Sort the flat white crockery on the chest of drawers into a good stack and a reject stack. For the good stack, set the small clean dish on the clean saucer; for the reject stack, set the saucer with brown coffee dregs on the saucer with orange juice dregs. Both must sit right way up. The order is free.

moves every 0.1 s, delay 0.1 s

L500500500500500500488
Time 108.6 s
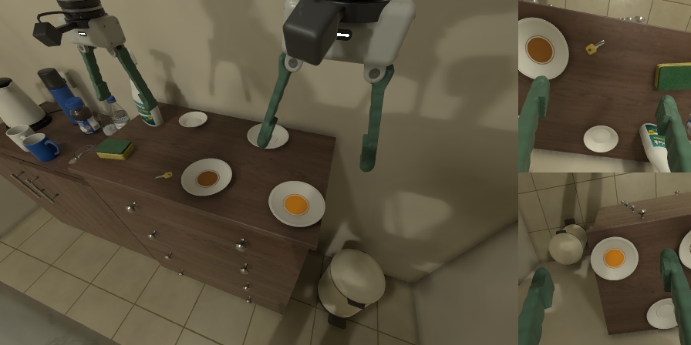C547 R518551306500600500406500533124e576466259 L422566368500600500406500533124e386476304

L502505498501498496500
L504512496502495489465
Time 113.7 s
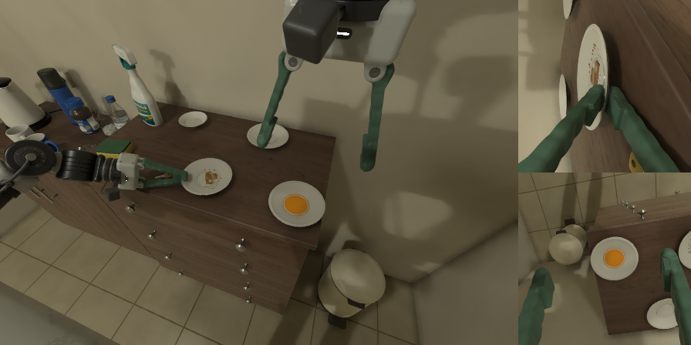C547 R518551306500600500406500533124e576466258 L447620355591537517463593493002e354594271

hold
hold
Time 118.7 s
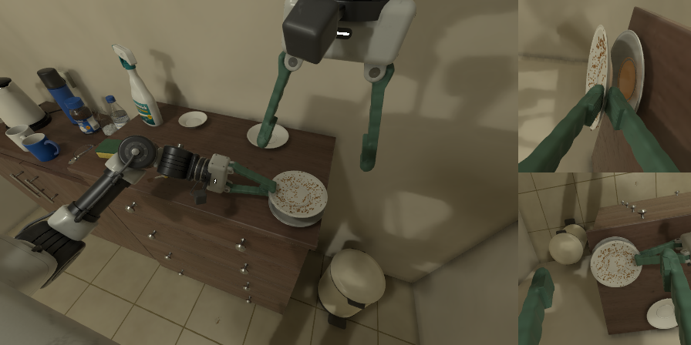C547 R518551306500600500406500533124e576466258 L510610336596523484477597503001e389610295

hold
hold
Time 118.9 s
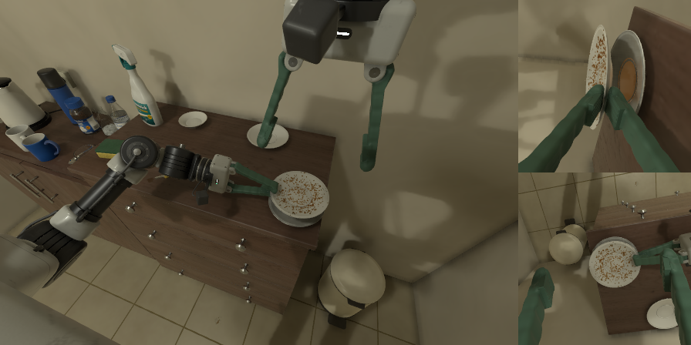C547 R518551306500600500406500533124e576466258 L511610336596523484478597504001e390610295

hold
L500501500499500500500
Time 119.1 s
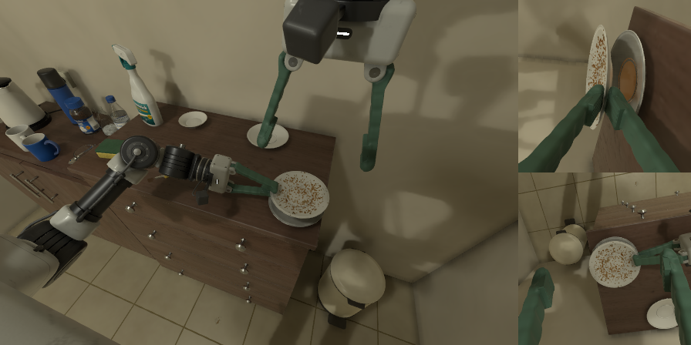C547 R518551306500600500406500533124e576466258 L511610336596523484478597504001e390610295

L500502500500500501500
L500503500501500504500
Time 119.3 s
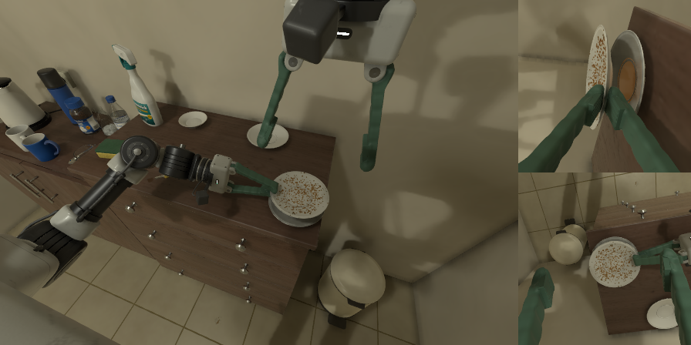C547 R518551306500600500406500533124e576466258 L511610336596523484477597504001e390610295

L499504500501500505500
L499505501501500506500
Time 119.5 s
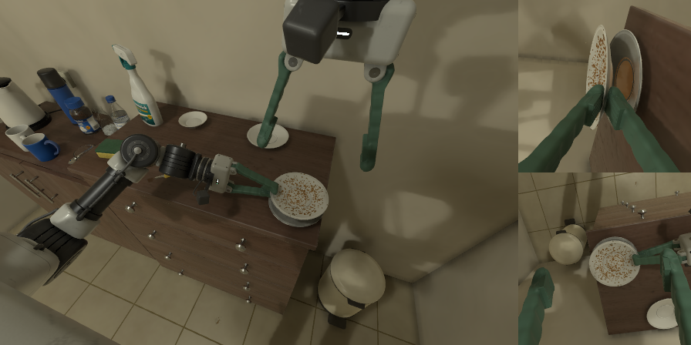C547 R518551306500600500406500533124e576466258 L511611336595527485474596505001e390610296

L499505500501500505500
L500505500500500504500
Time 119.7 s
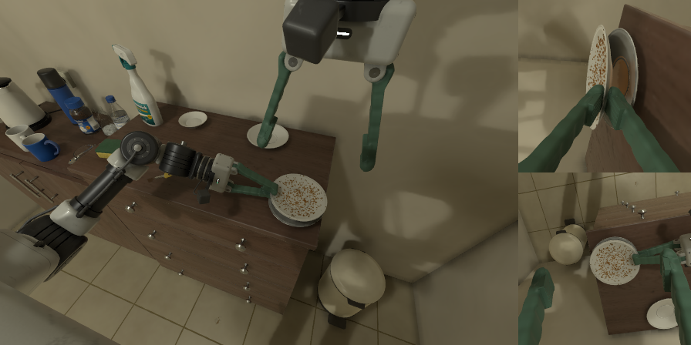C547 R518551306500600500406500533124e576466258 L511612337594531485469595505001e390608298

L500504500500500503500
L500503500500500502500
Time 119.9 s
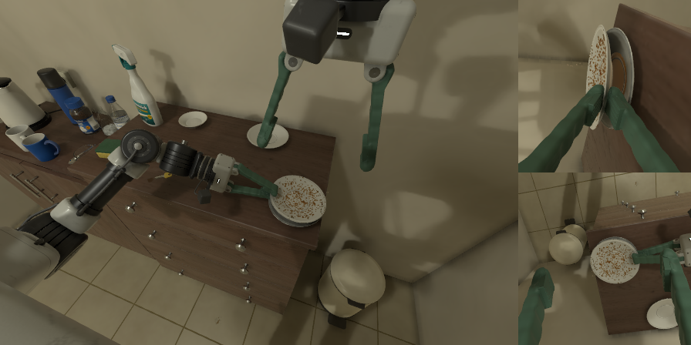C547 R518551306500600500406500533124e576466258 L511613336593534485467594505001e390608299

L500503500501500502500
L500503500
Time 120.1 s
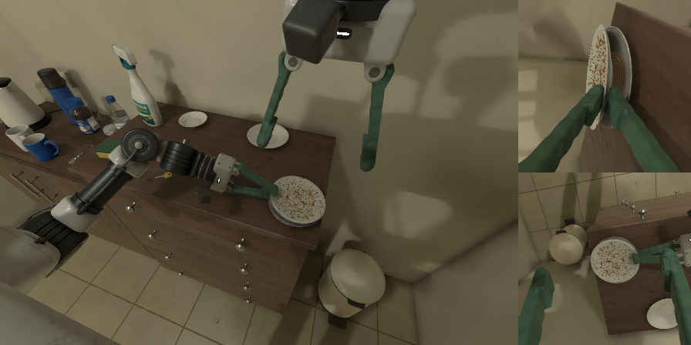C547 R518551306500600500406500533124e576466258 L511614337592535485465594506001e390607299

L500502500500500501500
hold
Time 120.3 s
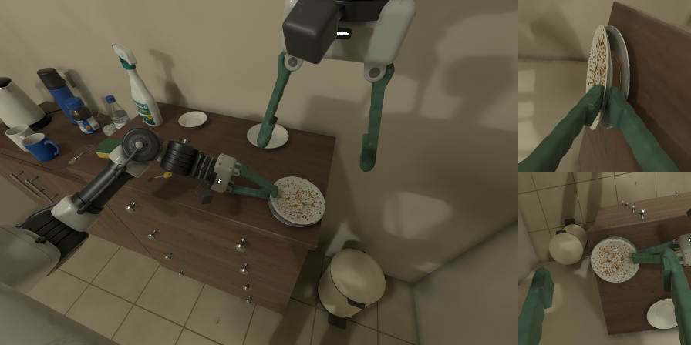C547 R518551306500600500406500533124e576466258 L511615337592536485464593506001e390607300

hold
L500500499500500500510
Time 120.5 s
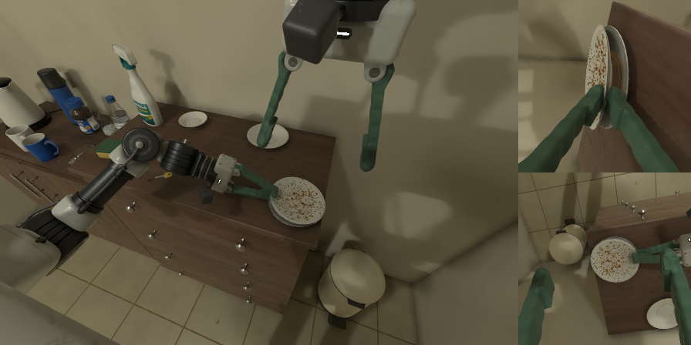C547 R518551306500600500406500533124e576466258 L511615337592537485464593506001e390607300

L500500499500500500507
L500500500
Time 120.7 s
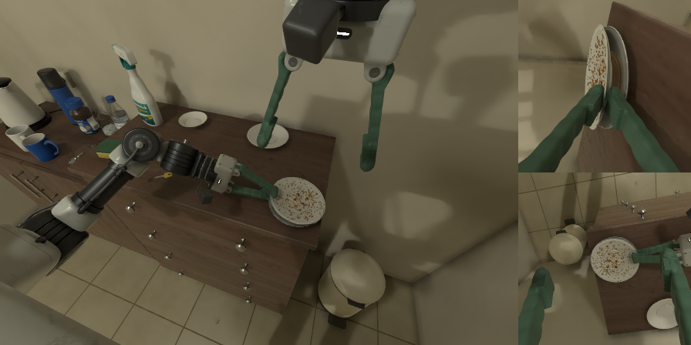C547 R518551306500600500406500533124e576466258 L511615336592537485463593506006e390607300

hold
hold
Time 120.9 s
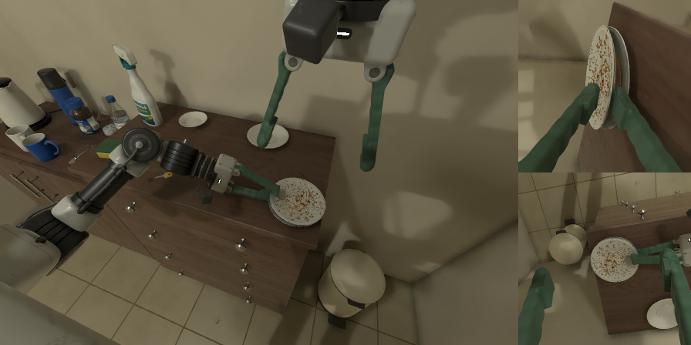C547 R518551306500600500406500533124e576466259 L511615337592537485464593506013e390607300

L499501500500500501500
L499500500500500502500e497494504
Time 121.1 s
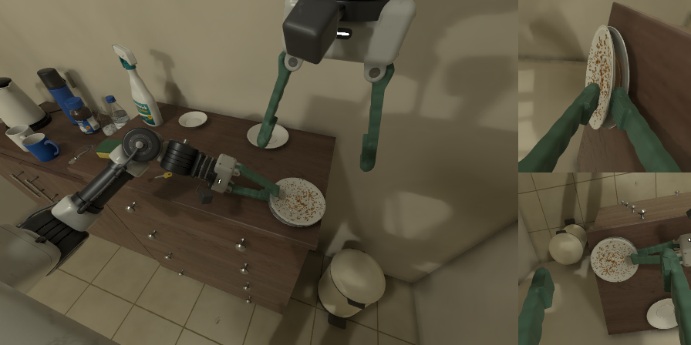C547 R518551306500600500406500533124e576466259 L511615337592537485464593506013e390607300

L499500501501500503500e494490507
L498500501501500505500e494488509
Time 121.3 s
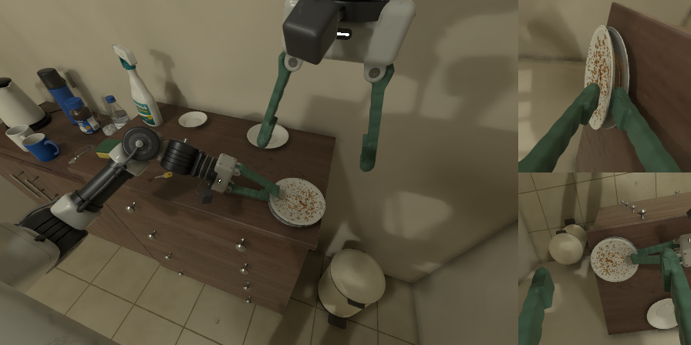C547 R518551306500600500406500533124e576466259 L511615337591539485462592506013e390606301

L497500501501500506500
L497500500501500507500
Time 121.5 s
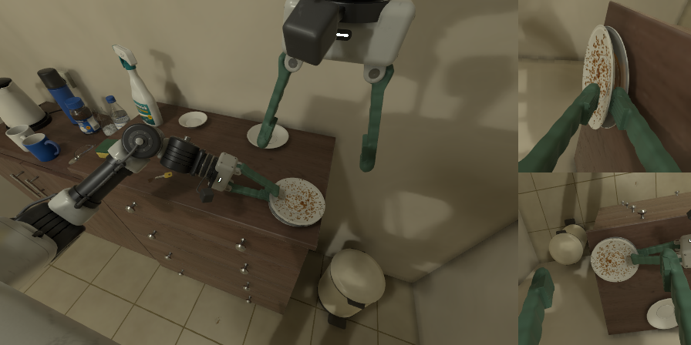C547 R518551306500600500406500533124e576466259 L511615337589542485458591507013e389604303

L498500500502500510500e500483518
L498501500502500512500e498474524
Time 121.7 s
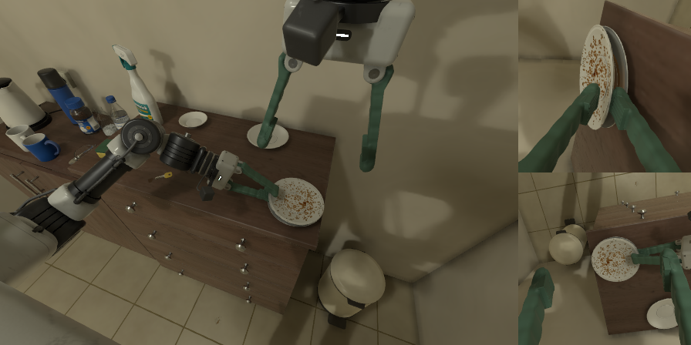C547 R518551306500600500406500533124e576466259 L510615337586549486451587508013e389600307

L497501501502500512500e498472524
L497501501502500511500e500474521
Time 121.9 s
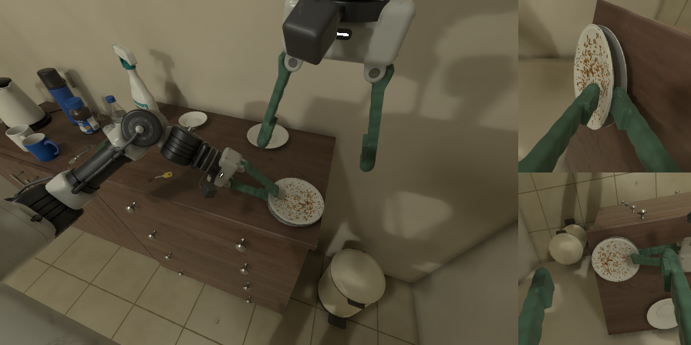C547 R518551306500600500406500533124e576466259 L510615337582555487445583509013e388597309

L498502501501500509500e503478517
L499501500501500508500
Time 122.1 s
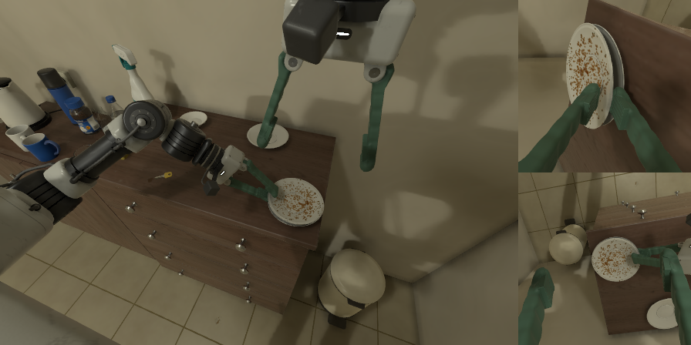C547 R518551306500600500406500533124e576466259 L509616337578562488439579510013e388591314

L498501500501500507500e504485512
L498502500501501505500
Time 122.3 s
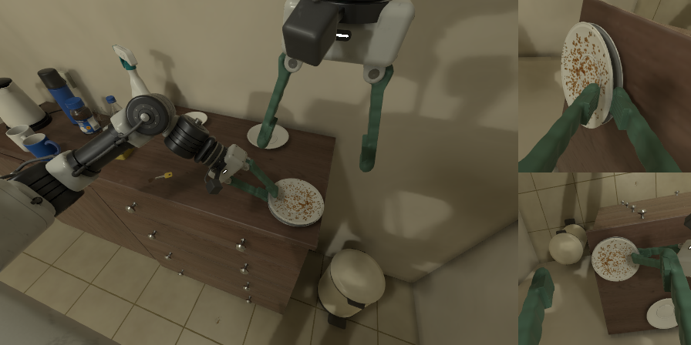C547 R518551306500600500406500533124e576466259 L509616337574566488435575510013e389588317

L498502500501500504500e500488508
L498502500500500503500e499488506
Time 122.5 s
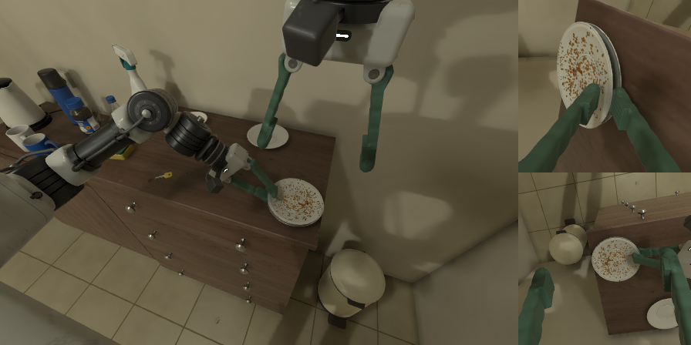C547 R518551306500600500406500533124e576466259 L509616337572569488432573511013e390585319

L497502501500500502500e497490504
L496502501e495492502
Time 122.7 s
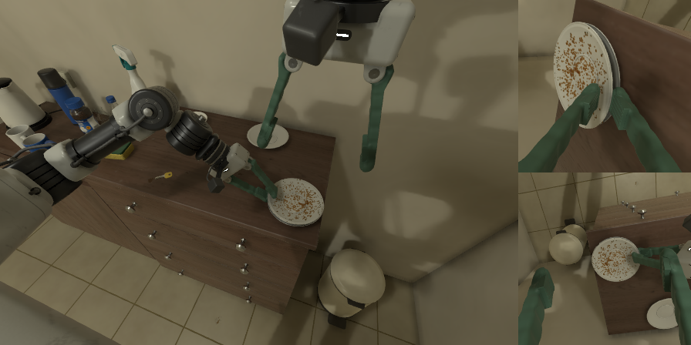C547 R518551306500600500406500533124e576466259 L508617337570570488431571511013e390583320

L494500501
L492497501
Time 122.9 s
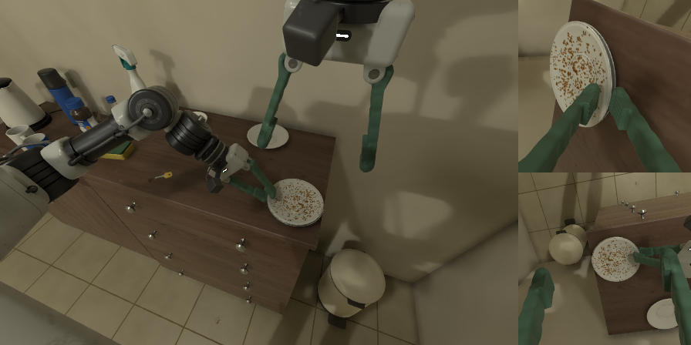C547 R518551306500600500406500533124e576466259 L507617337570571488430571511013e388581321

L488490502e488486500
L484482502500500501527e483477502
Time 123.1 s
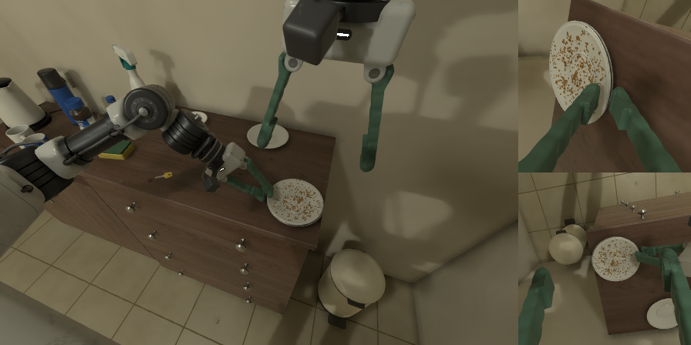C547 R518551306500600500406500533124e576466259 L505616337570570488430571511013e387580320

L477470504e480472502
L473462504500500500540e477469500
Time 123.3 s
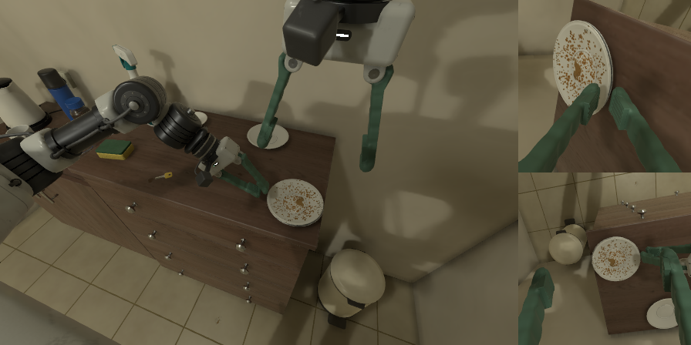C547 R518551306500600500406500533124e576466259 L501612338570571489430571511013e383575321

L471457505500501500540e476467498
L472459504500501500540e477464496
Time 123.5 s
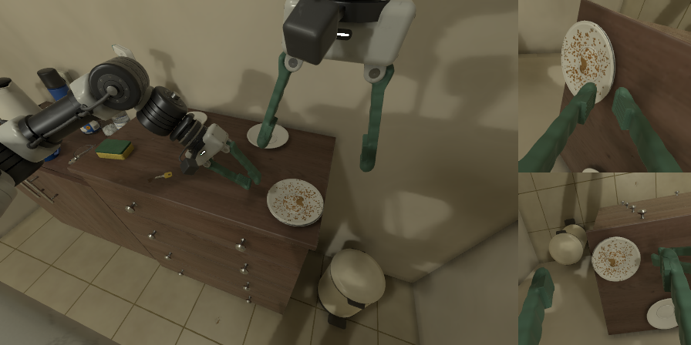C547 R518551306500600500406500533124e576466259 L495603339570571489430571511026e378569321

L479468504499500500540e482471496
L486479503499500500540
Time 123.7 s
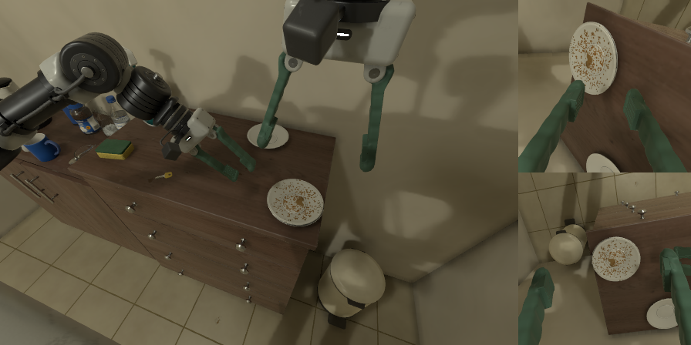C547 R518551306500600500406500533124e576466259 L490594340570571489430570512054e373562320

L493490501499500500528
L498496501
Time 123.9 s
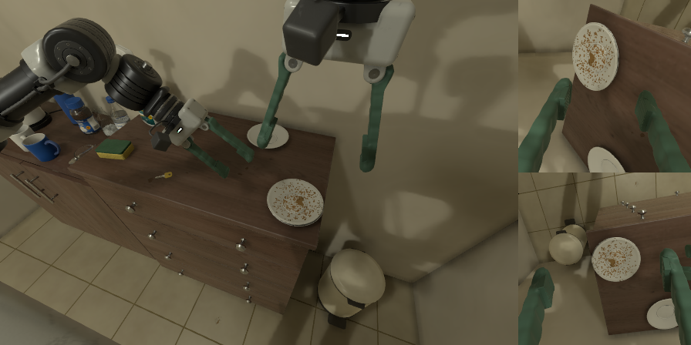C547 R518551306500600500406500533124e576466259 L487591341570571489430571511083e371557319

hold
hold
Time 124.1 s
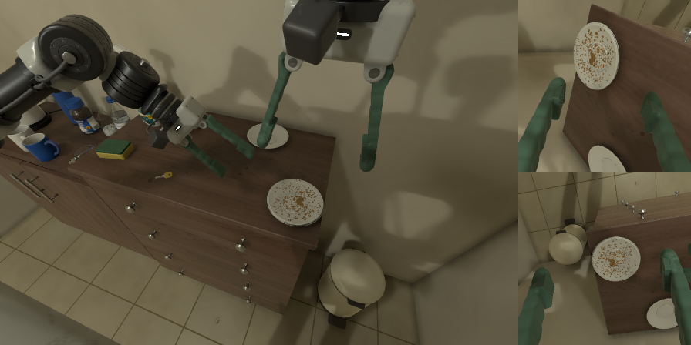C547 R518551306500600500406500533124e576466259 L487590341570571489430571511090e370557319

L494502510504501501500
L488504522509501501507
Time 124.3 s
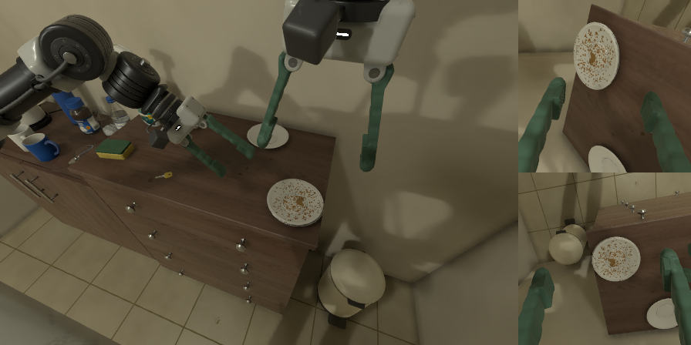C547 R518551306500600500406500533124e576466259 L487590341570571489430571511090e370557319

L481505535513500502500
L476506543516500503504
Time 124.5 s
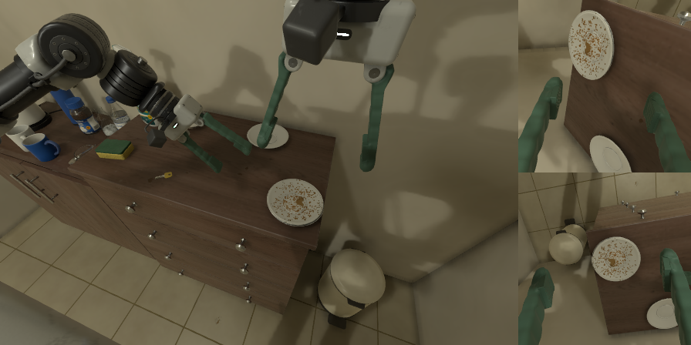C547 R518551306500600500406500533124e576466259 L483591347569572494430569517097e369556318

L473506548518500505500
L472507550518500506505
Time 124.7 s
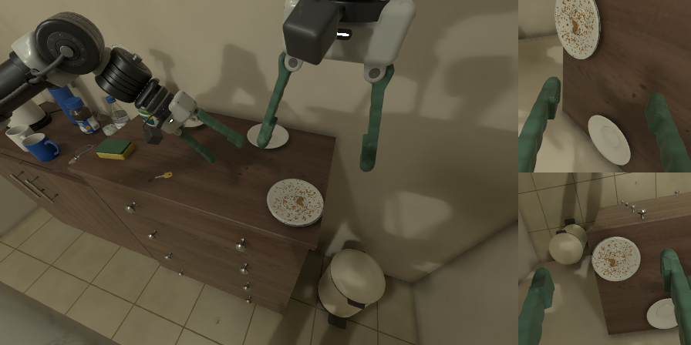C547 R518551306500600500406500533124e576466259 L478593356567574503428564526100e368555317

L472507550518501506500
L472507550519501506504
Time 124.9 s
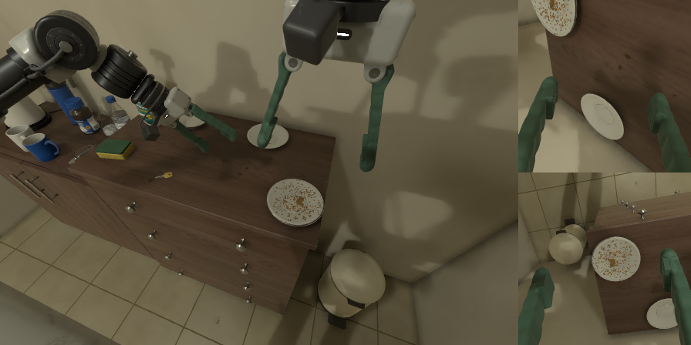C547 R518551306500600500406500533124e576466259 L471594370563576514425555536106e366554316

L472507550519500507500
L471507550518500508505e496496497
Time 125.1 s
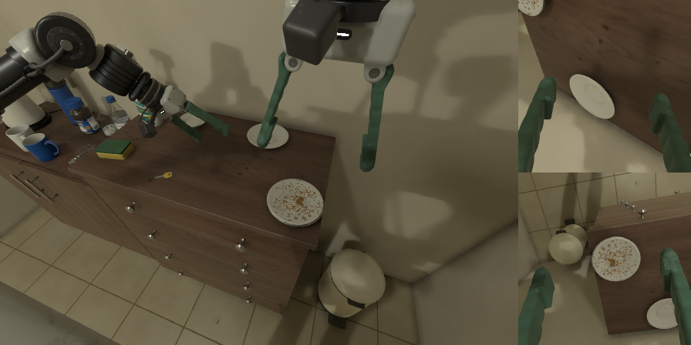C547 R518551306500600500406500533124e576466259 L466595378561576522424549542110e366553316

L471506550518500509500
L472506550518500509504
